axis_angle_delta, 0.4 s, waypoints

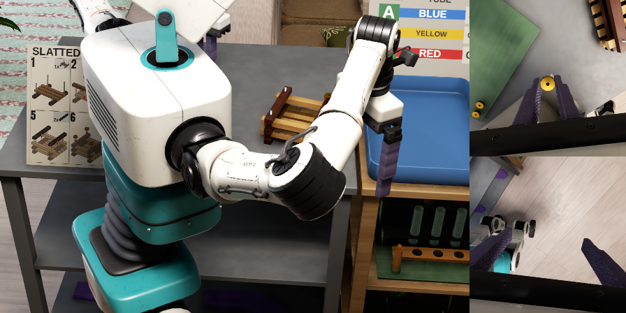R 294 -329 1187, 0 0 -100, 0 -100 0, 128. L 325 397 994, -1 1 -100, 46 -89 -1, 25. Base. Camera -392 -1202 2033, 36 71 -60, 89 -45 0

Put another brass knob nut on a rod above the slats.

right position: 0.0 0.0 0.0; rotation: 0.86 0.52 -0.03 0.1
left position: 6.9 -7.8 0.1; rotation: -0.02 -0.02 1.00 24.5; gripper: 0.0
base: 0.0 0.0 0.0
